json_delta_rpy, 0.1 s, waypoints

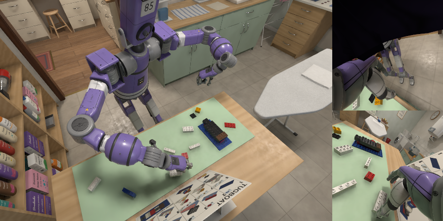R 561 -216 932, 0 2 -100, 64 77 1, 88, tips 15 -5 125, 24 99 125, 6 98 126, -10 40 66. L 330 281 1000, 0 0 -100, 79 61 0, 29, tips 16 -16 124, 15 -77 126, 7 -43 74, -10 -40 66. Base. Camera 733 -429 1729, -45 42 -79, 71 71 -3

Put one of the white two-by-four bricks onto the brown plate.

{"right": {"position": {"x": -2.6, "y": -11.3, "z": -2.0}, "rotation": {"roll": -0.8, "pitch": 0.4, "yaw": 2.4}, "thumb": {"thumb_x": -0.2, "thumb_y": 0.4, "thumb_z": -0.1}, "index": {"index_x": 0.0, "index_y": 0.1, "index_z": 0.0}, "middle": {"middle_x": 0.0, "middle_y": -0.1, "middle_z": -0.9}, "ring": {"ring_x": 0.7, "ring_y": 0.0, "ring_z": 0.1}}, "left": {"position": {"x": 0.0, "y": 0.6, "z": 0.5}, "thumb": {"thumb_x": 0.1, "thumb_y": 0.7, "thumb_z": 0.0}, "index": {"index_x": 0.0, "index_y": 0.6, "index_z": -0.1}, "middle": {"middle_x": 0.0, "middle_y": 0.0, "middle_z": 0.1}, "ring": {"ring_x": 0.0, "ring_y": 0.0, "ring_z": 0.1}}, "base": {"forward": 0.0, "left": 0.1, "turn_left": 0.0}}
